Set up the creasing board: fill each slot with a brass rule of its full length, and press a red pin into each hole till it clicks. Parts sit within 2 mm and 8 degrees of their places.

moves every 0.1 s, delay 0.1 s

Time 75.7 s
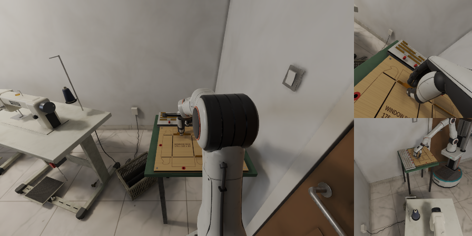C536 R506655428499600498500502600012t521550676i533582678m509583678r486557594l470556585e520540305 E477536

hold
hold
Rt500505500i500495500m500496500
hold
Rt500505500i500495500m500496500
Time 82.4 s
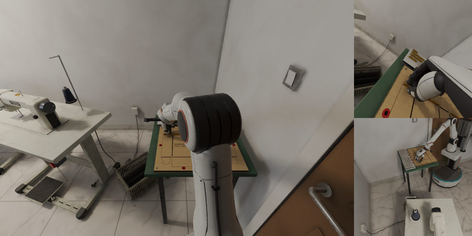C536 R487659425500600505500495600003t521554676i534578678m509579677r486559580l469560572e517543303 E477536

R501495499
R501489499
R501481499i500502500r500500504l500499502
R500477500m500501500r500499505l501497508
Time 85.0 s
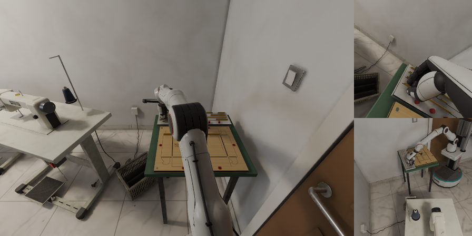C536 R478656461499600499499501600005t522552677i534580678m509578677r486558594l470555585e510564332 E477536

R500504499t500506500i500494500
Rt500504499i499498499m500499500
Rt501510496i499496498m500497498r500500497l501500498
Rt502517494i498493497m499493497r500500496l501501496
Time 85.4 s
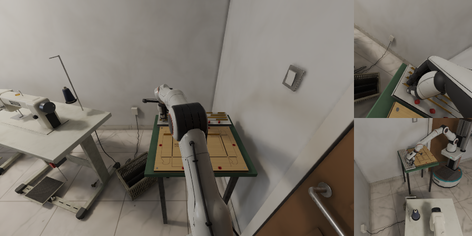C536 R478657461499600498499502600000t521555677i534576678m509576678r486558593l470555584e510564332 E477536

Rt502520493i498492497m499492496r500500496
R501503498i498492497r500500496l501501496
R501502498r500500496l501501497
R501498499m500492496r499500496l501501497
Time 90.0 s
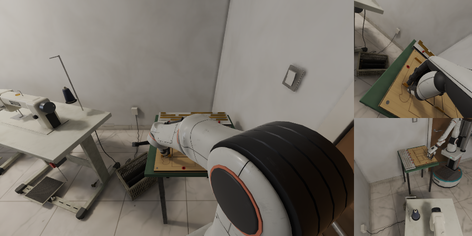C536 R488656380508600500499500600000t522557676i534575678m509575677r485561580l469559572e527535269 E477536

R503503500499500506500
R504505501500500506500
R503505500501500504500
R502504499
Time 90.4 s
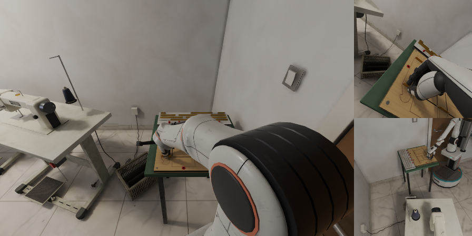C536 R485657383500600499499501600000t522557676i533575678m509575677r485561580l469559572e523533272 E477536

R501502500
hold
R500500500
hold
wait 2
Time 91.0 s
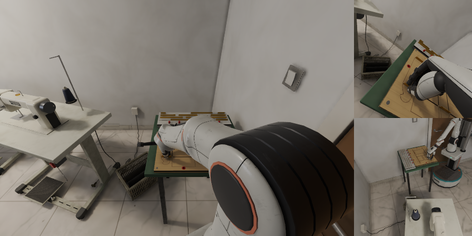C536 R485657383500600500499500600000t521557676i533575678m509575677r485561580l469559572e523533272 E477536

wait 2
Rt503517494i499493497
Rt501508498i499497499m499496498
Rt500499500i499500500m500501500
Ri500501500
R501500499t500498500i500501500m500501500
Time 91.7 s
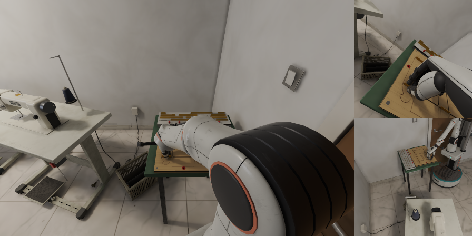C536 R488659381500600500498500600000t521556676i533576678m509576677r485561580l469559572e527535270 E477536

Rt500498500i500502500m500502500
Rt500497500i500502500
Ri500502500
Rt500497500i500502500
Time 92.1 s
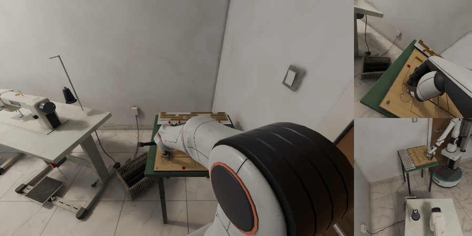C536 R488659381500600500499500600003t521554676i534578678m509578677r485561580l469559572e527535269 E477536

R500497500
R500492500r501500500l499500500
R500484500t500500501i500501500m500501500r501498503l500498503
R501478499t500501500m500502500r501499505l500499505
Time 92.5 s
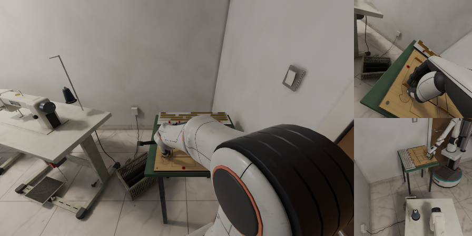C536 R488655381500600500499500600006t521552676i533580678m509579677r486560580l468559573e528535267 E477536

R501479503r500496507l501498508
R500484510r499498508l501498506
R499491521r499499506l501500504
R499496534t500499500r499501505l501500502
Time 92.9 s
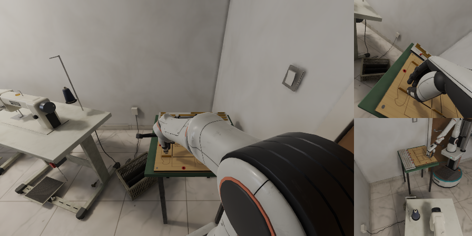C536 R485647388500600500499500600006t521553676i533580678m509580677r486557590l469556581e524533270 E477536

R500499544r500500503l501500502
R500499550500500500500r500500503l501499503
R499499551l500499502
R499499553r500500501l500499501
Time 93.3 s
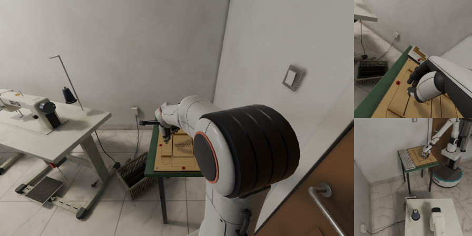C536 R487648406500600498498502600007t521552676i533580678m509580677r486557593l470556584e522537286 E477536

R500499553501501501500
R500498552
R500498552
R499498553
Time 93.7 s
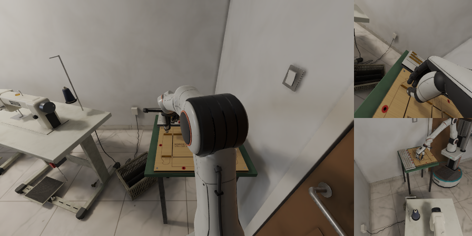C536 R486648429499600497499503600007t521552676i533580678m509580677r486557594l469555584e517544305 E477536

R499499551501500500500
R500498551
R500498551
R499498553
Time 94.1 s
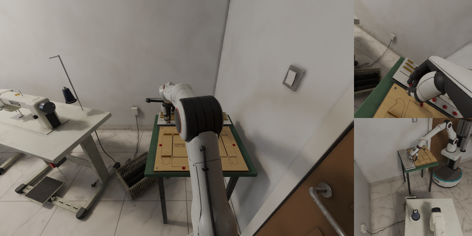C536 R486648449499600496498504600007t521552676i533580678m509580677r486557594l469555584e515552319 E477536

R499499549
R499499545
R499501536
R500505523
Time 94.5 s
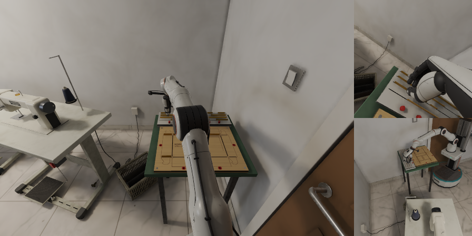C536 R485649472499600496498504600007t521552676i533580678m509580677r486557594l469555584e512573339 E477536

R500508511
R500511504
R500512501
R500511499
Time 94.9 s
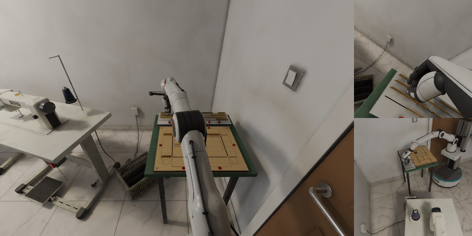C536 R485654475499600497499503600007t521552676i533580678m509580677r486557594l469555584e512577342 E477536

R500509499
R500506499
R500502499
hold
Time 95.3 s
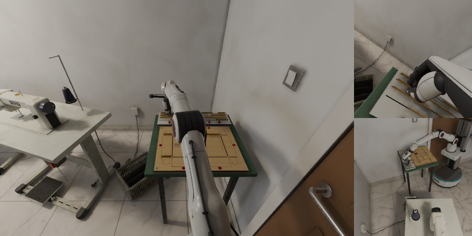C536 R485657475499600498499502600007t521552676i533580678m509580677r486557594l469555584e512577342 E477536

Rt500500501
R501502499
Ri501501501
Ri500501500
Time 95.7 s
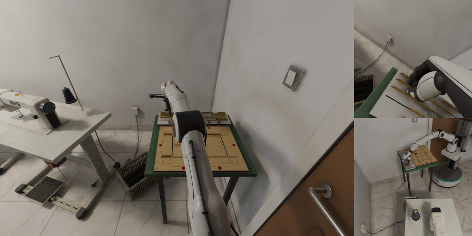C536 R485657475499600498499502600007t521552677i534581678m509580677r486557594l469555584e512577342 E477536

hold
Rt500504500i500496500m499498501
Rt500506499m499496500
Rt500507499i500495500m500495500
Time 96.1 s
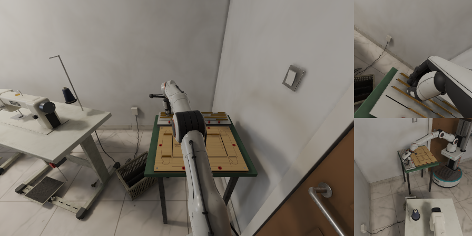C536 R485656475499600498499502600005t521553677i534579678m509579678r486557594l469555584e512578342 E477536

Ri500495500m500495500
Rt500507498i499497499m500498499r500500499l501500499
Rt501514495i498494497m499496497r500500496l501501496
Rt502520493i498492496m499494496
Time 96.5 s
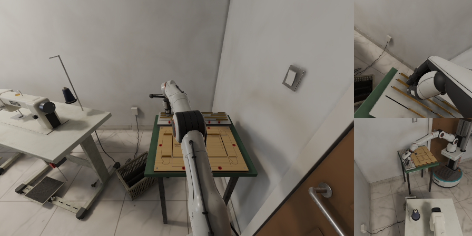C536 R485657475499600498499502600000t521557677i534576678m509576678r486557592l470555583e512577342 E477536

R500502498t502518493m499493496r500500496l501501496
R500501498i498491496m500492496r500500496l501501496
R500497498i498491497r500501496
R500491498499500500500r500501496l500501497
